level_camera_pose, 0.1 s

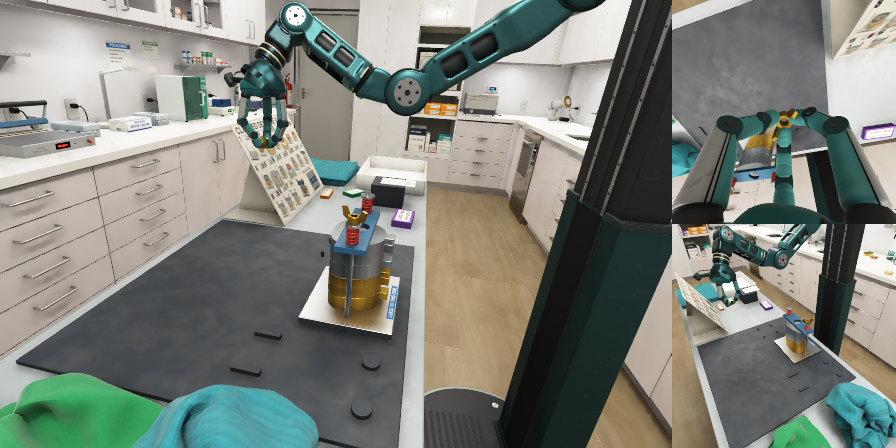R -146 143 806, 0 100 -1, 84 0 54, 12, tips 0 -15 152, 13 8 152, -11 6 151. Base. Camera 1287, 2 38 93, 100 -5 0
R463536452500600499584500554012t500500500i500500500m500500500 B500500500

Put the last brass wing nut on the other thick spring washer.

R474537444500600499582500557030t501533477i466474466m531479472
